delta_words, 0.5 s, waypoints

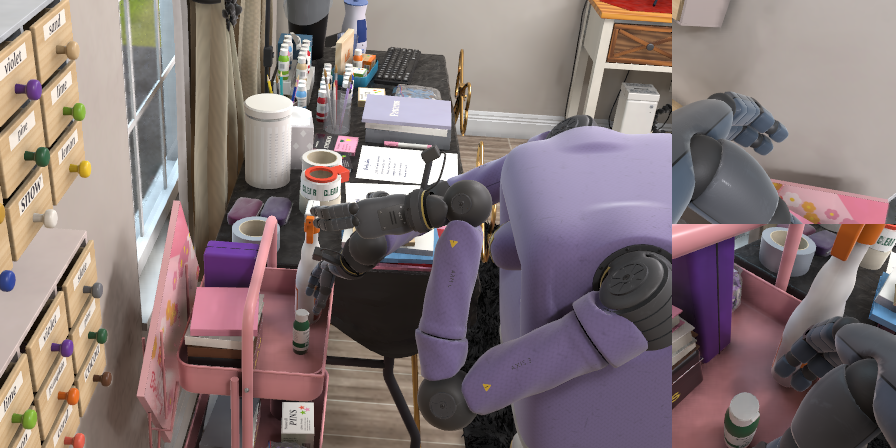R 10 1000 1447, -37 91 -17, -11 14 98, 58, tips 17 3 106, 26 77 107, 7 77 107. L 49 660 1212, -50 39 78, 82 -8 57, 83, tips 17 11 104, 26 -92 107, 7 -92 107. Camera 1817, 2 50 87, 100 -5 0

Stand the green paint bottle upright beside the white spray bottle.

R right 80 up 62 near 3 tipaway 0 open 12t500494500i500506500m500506500 L away 1
